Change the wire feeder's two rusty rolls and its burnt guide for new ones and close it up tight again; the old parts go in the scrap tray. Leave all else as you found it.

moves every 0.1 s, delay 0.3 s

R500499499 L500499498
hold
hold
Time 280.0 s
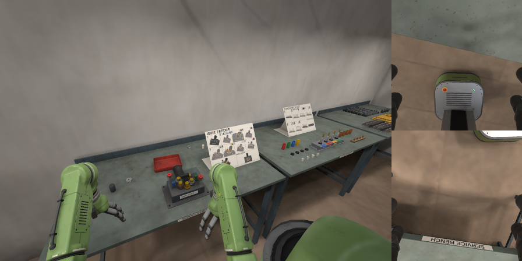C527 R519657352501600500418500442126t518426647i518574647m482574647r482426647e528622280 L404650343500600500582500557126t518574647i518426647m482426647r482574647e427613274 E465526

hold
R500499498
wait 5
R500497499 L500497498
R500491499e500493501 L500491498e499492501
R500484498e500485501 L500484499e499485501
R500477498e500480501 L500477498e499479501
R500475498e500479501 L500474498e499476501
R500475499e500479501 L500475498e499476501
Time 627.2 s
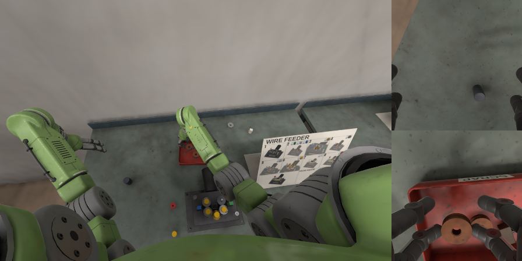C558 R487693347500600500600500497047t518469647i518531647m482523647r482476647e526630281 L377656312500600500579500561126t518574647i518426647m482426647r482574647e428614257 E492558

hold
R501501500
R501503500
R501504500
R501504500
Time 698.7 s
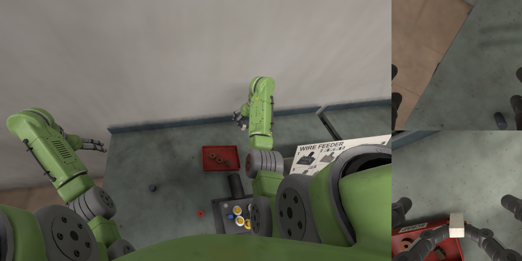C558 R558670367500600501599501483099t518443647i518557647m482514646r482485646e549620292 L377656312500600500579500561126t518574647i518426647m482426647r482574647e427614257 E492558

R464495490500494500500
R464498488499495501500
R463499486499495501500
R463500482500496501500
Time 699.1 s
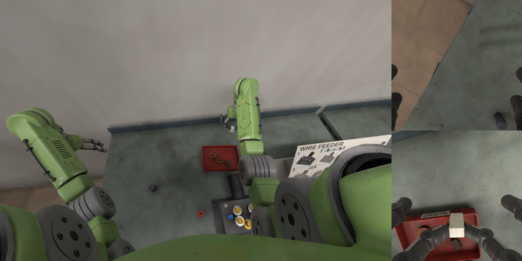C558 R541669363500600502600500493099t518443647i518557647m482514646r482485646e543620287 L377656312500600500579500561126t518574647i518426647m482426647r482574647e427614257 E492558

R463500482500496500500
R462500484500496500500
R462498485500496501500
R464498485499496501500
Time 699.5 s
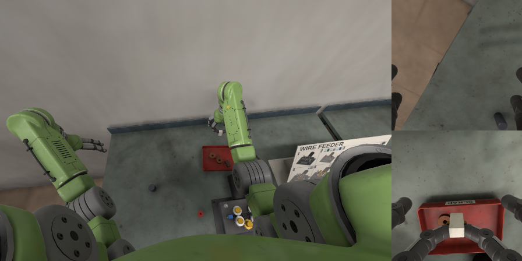C558 R525668357500600501600501500099t518443647i518557647m482514646r482485646e539621283 L377656312500600500579500561126t518574647i518426647m482426647r482574647e427614257 E492558

R464499485499495501500
R464499486500495501500
R464499486500496501500
R465499487500496500500
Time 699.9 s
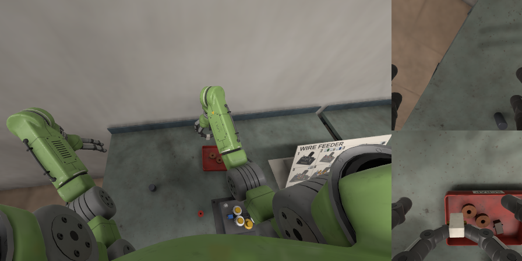C558 R509668351500600501600500506099t518443647i518557647m482514646r482485646e534622279 L377656312500600500579500561126t518574647i518426647m482426647r482574647e427614257 E492558

R472500489500496500500
R480499491
R491499494500499501500
R498499498
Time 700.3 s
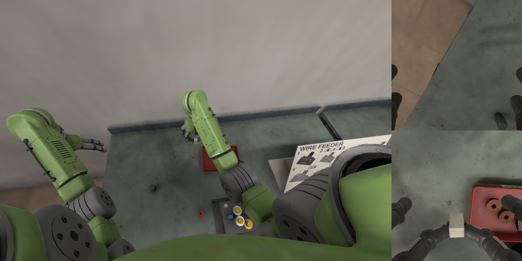C558 R493668345500600501599500513099t518443647i518557647m482514646r482485646e530622278 L377656312500600500579500561126t518574647i518426647m482426647r482574647e427614257 E492558

hold
R502499499500500501500
hold
hold
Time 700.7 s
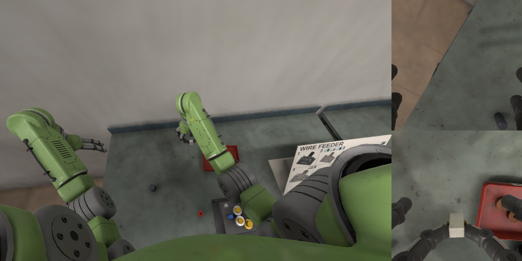C558 R489668343500600501599500514099t518443647i518557647m482514646r482485646e528622278 L377656312500600500579500561126t518574647i518426647m482426647r482574647e428614257 E492558

hold
hold
R502500500
R503500500
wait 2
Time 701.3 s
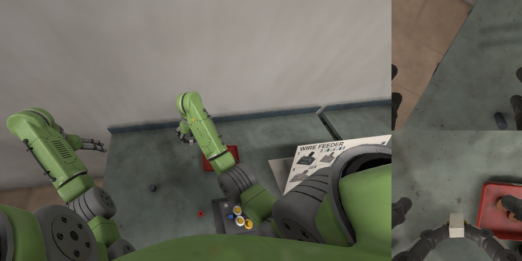C558 R489668343499600501599501514099t518443647i518557647m482514646r482485646e528622278 L377656312500600500579500561126t518574647i518426647m482426647r482574647e427614257 E492558

hold
B498499500
B492496500
B483491500
B474486500
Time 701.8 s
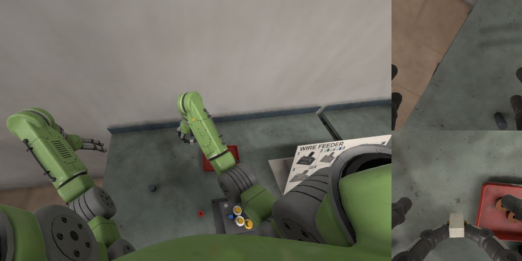C558 R490668344499600501599501514099t518443647i518557647m482514646r482485646e528622278 L377656312500600500579500561126t518574647i518426647m482426647r482574647e427614257 E492558

B466482499
B459478499
B453474499
B447472499
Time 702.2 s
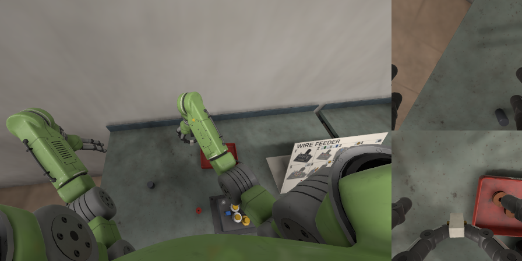C559 R491668342499600500599501514099t518443647i518557647m482514646r482485646e530622275 L378656311500600500579500561126t518574647i518426647m482426647r482574647e430614254 E492558

B443470499
B441469500
B440468500
B440468499
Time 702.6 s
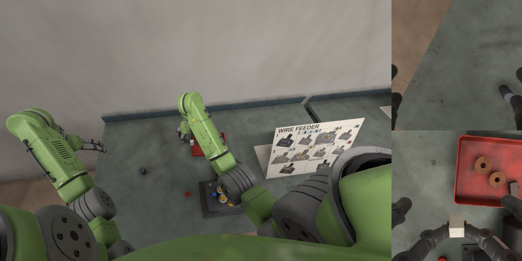C558 R490668343499600501599501514099t518443647i518557647m482514646r482485646e528622277 L377656312500600500579500561126t518574647i518426647m482426647r482574647e428614256 E492558

B442469499
B445471499
B449473499
B454475499
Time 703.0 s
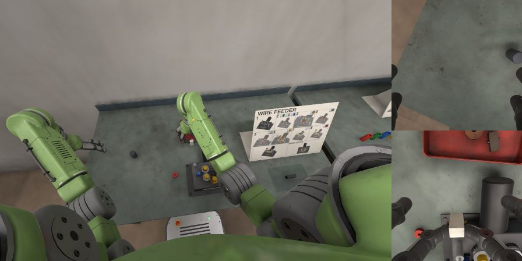C558 R490668343499600501599501514099t518443647i518557647m482514646r482485646e528622278 L377656312500600500579500561126t518574647i518426647m482426647r482574647e428614257 E492558

B461479499
B469483500
B477487500
B485492500
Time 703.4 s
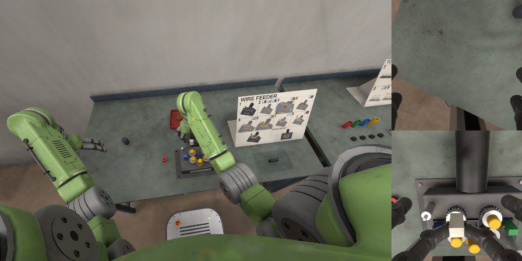C558 R489668344499600501599501514099t518443647i518557647m482514646r482485646e527622279 L377655313500600501579500561126t518574647i518426647m482426647r482574647e427614258 E492558

hold
hold
hold
R500506502 B500500500
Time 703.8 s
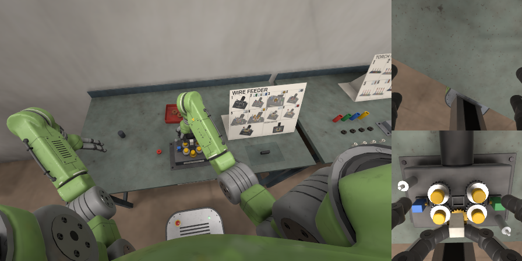C558 R489668344499600501599501514099t518443647i518557647m482514646r482485646e527623280 L377655313499600501579500561126t518574647i518426647m482426647r482574647e426614259 E492558

R502511501
R503513499
R502514500501500500500
R500514501
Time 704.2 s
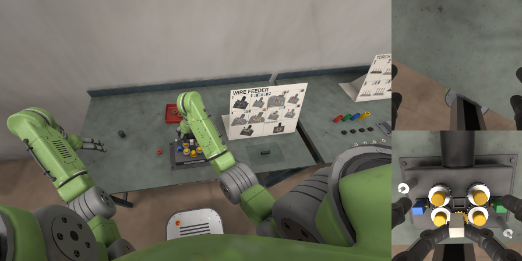C558 R490669344499600501599501514099t518443647i518557647m482514646r482485646e529623278 L377656312500600500579500561126t518574647i518426647m482426647r482574647e428614257 E492558

R500514501
R501512500
R501509499
R501506498
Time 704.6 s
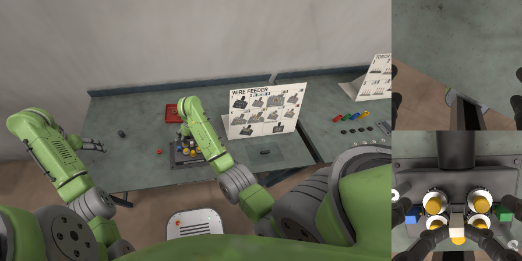C558 R489675345499600501599500514099t518443647i518557647m482514646r482485646e527625279 L377655312500600501579500561126t518574647i518426647m482426647r482574647e427614258 E492558

R502504498
R502502498
hold
hold
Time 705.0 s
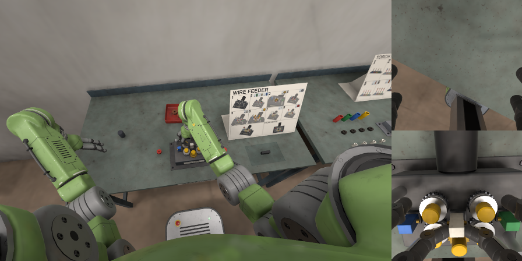C558 R490680345499600501599500514099t518443647i518557647m482514646r482485646e529627278 L377656312500600500579500561126t518574647i518426647m482426647r482574647e428614257 E492558

hold
hold
hold
hold
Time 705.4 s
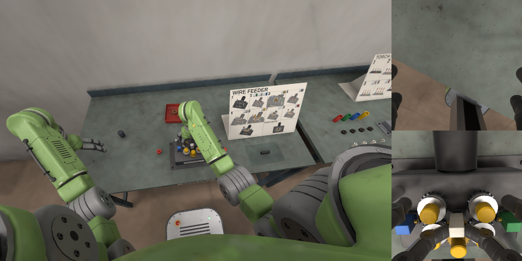C558 R490681345499600501599501514099t518443647i518557647m482514646r482485646e528628278 L377656312500600500579500561126t518574647i518426647m482426647r482574647e427614257 E492558

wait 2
R502500498
hold
R501499499
hold
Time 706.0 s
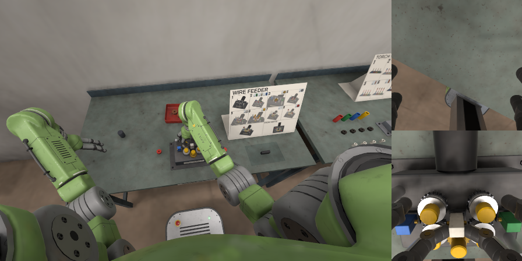C558 R490681345499600501599501514099t518443647i518557647m482514646r482485646e528628278 L377656312500600500579500561126t518574647i518426647m482426647r482574647e427614257 E492558

R501499499
hold
hold
hold
R502500499
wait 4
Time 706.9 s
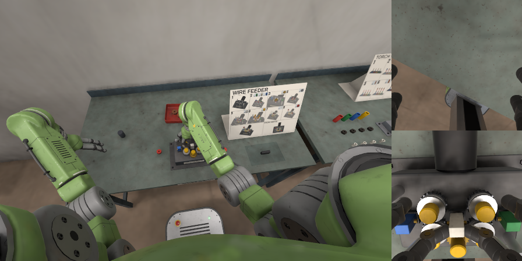C558 R490681344499600501599501514099t518443647i518557647m482514646r482485646e529628277 L377656312500600500579500561126t518574647i518426647m482426647r482574647e427614257 E492558

hold
R501500498
hold
R502500499
R502500499
hold
R501501499
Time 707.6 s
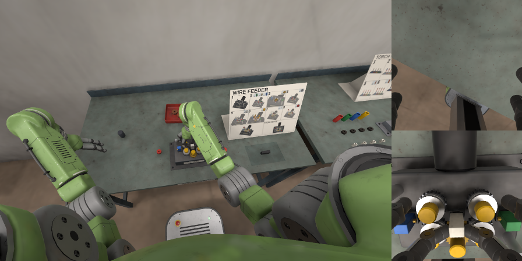C558 R490681344499600501599501514099t518443647i518557647m482514646r482485646e529628277 L377656312500600500579500561126t518574647i518426647m482426647r482574647e427614257 E492558

hold
R501501499
hold
hold
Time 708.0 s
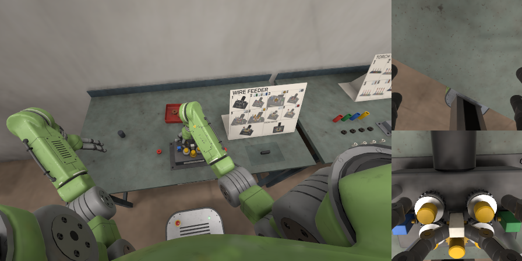C558 R490682344499600501599501514099t518443647i518557647m482514646r482485646e529628277 L377656312500600500579500561126t518574647i518426647m482426647r482574647e427614257 E492558

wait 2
R501500499
hold
R500501499
hold
R501500498
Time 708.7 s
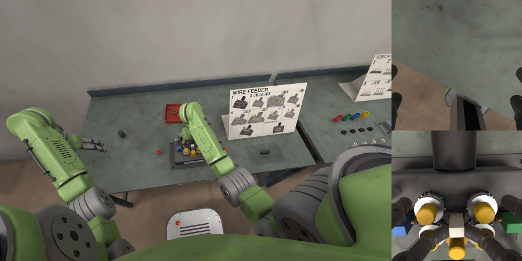C558 R490682344499600501599501514099t518443647i518557647m482514646r482485646e529628277 L377656312500600500579500561126t518574647i518426647m482426647r482574647e427614257 E492558

hold
R501500499
R501501499
R501501499
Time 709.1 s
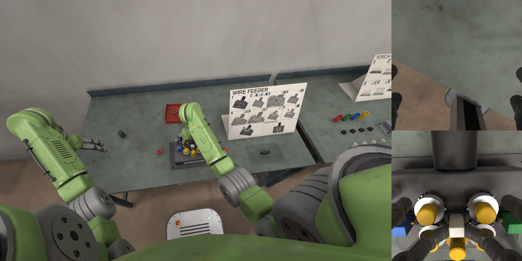C558 R490682344499600501599501514099t518443647i518557647m482514646r482485646e529628277 L377656312500600500579500561126t518574647i518426647m482426647r482574647e427614257 E492558

R501501499
R501501499
R501501499
R501501500
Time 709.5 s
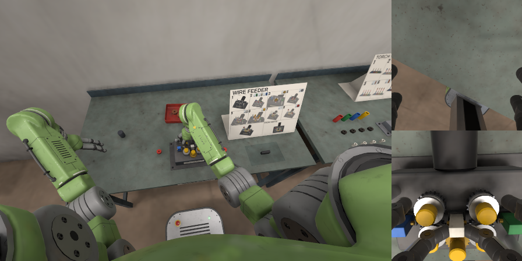C558 R490683344499600501599501514099t518443647i518557647m482514646r482485646e529628277 L377656312500600500579500561126t518574647i518426647m482426647r482574647e427614257 E492558

hold
R502501500
hold
hold
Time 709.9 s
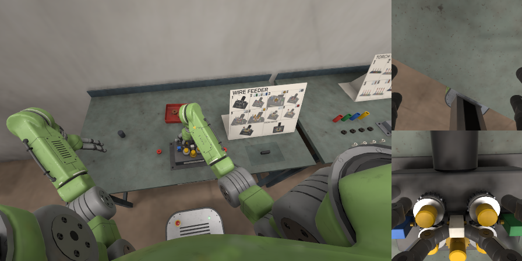C558 R490683344499600501599501514099t518443647i518557647m482514646r482485645e529629277 L377656312500600500579500561126t518574647i518426647m482426647r482574647e427614257 E492558

R501500499
R501499499
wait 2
R501499499m500511500r500490500
Rm500510499r500490499
Rm500510498r500490498
Rm500506500r500494500
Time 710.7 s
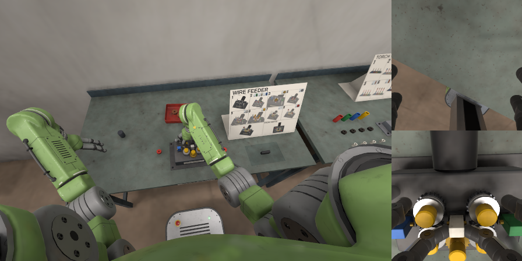C558 R490683344499600501599501514099t518443647i518557647m482514646r482485646e529629277 L377656312500600500579500561126t518574647i518426647m482426647r482574647e427614257 E492558

Rm500503502r500500501
Rm500500503r500503501
Rm500494503r500504501
Rm500491502
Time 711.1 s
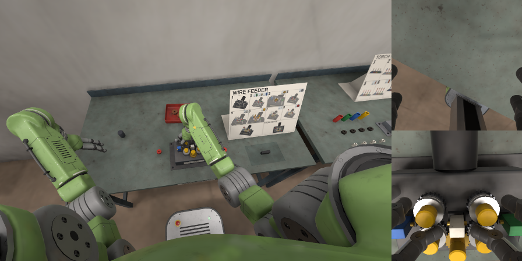C558 R490683344499600501599501514099t518443647i518557647m482524644r482475644e529629277 L377656312500600500579500561126t518574647i518426647m482426647r482574647e427614257 E492558

R501500499m500489500
Rm500490498
Rm500500498
Rm500505499
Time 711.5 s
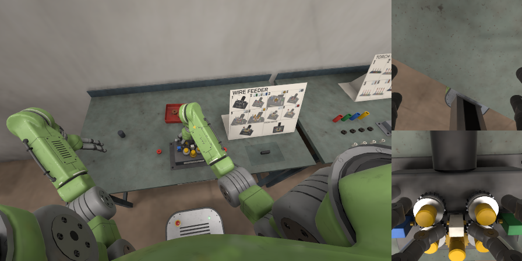C558 R490683344499600501599500514099t518443647i518557647m482519648r482479646e529628277 L377656312500600500579500561126t518574647i518426647m482426647r482574647e427614257 E492558

Rm500507500
Rm500505500
Rr500500501
Rm500502501
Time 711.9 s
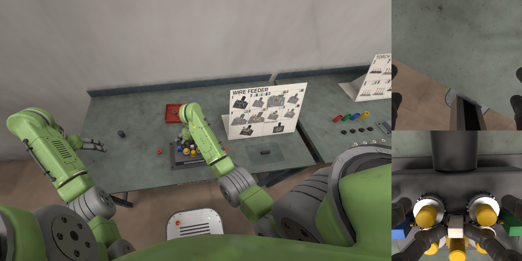C558 R490683344499600501599501514099t518443647i518557647m482517646r482479646e529629277 L377656312500600500579500561126t518574647i518426647m482426647r482574647e427614257 E492558

R501498499
R501496499
R502494499
R502493499
R501492499
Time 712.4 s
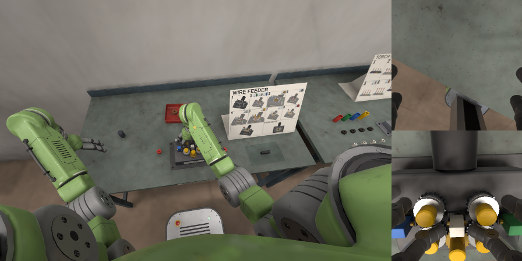C558 R490683344499600501599501514099t518443647i518557647m482521647r482479647e529628277 L377656312500600500579500561126t518574647i518426647m482426647r482574647e427614257 E492558

R501490499
R501489499
R501488500
R500487500
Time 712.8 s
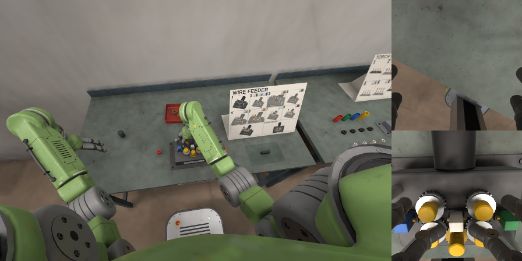C558 R490680344499600501599501514099t518443647i518557647m482521647r482479647e529628277 L377656312500600500579500561126t518574647i518426647m482426647r482574647e427614257 E492558

R500489500
hold
R501498499
hold
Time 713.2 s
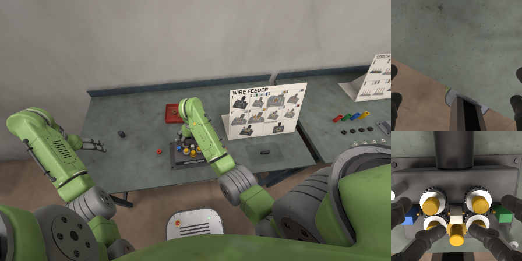C558 R490675344499600501599501514099t518443647i518557647m482521647r482479647e529626278 L377656312500600500579500561126t518574647i518426647m482426647r482574647e427614257 E492558

hold
R509498499500504500500t500511500i500495500m500505500r500495500
R519496500500508500500t500517500i500489500
R528493500499512500500t500517500i500488500r500496500
